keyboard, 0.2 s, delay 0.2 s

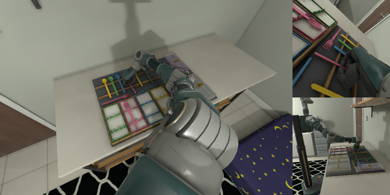R -118 642 552, -5 100 -3, -90 -6 -44, 0, tips 17 36 105, 19 55 107, 7 43 72, -10 41 64, -21 39 58. Base. Head -56 55. Camera 656, 0 82 57, 100 0 0

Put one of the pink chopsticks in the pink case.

> d1 r11 index 1 -1 0 middle 0 0 -2 ring 0 0 -1 little 0 0 -1
